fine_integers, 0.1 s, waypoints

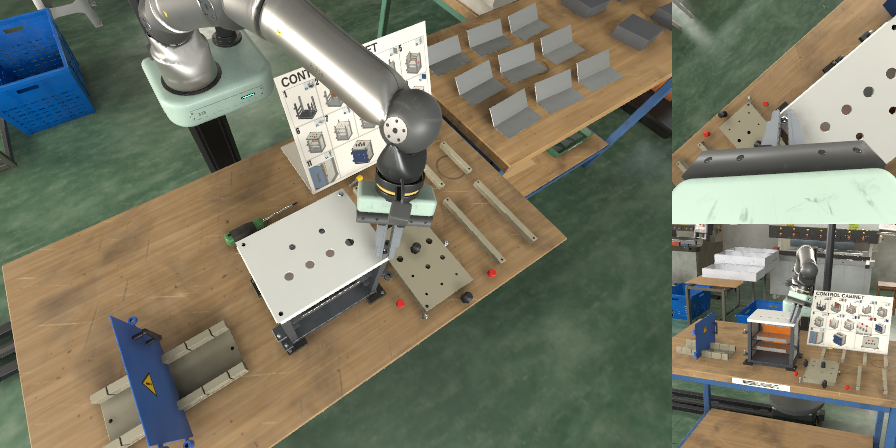R 789 115 239, 31 -22 -93, -57 -82 0, 9. Base. Camera 935 -81 750, -40 26 -88, 52 86 2
78875,11509,23943,28374,-8951,5525,946,0,0,0

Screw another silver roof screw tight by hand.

78898,11495,23952,27628,-10535,5382,45,-2,-34,-1
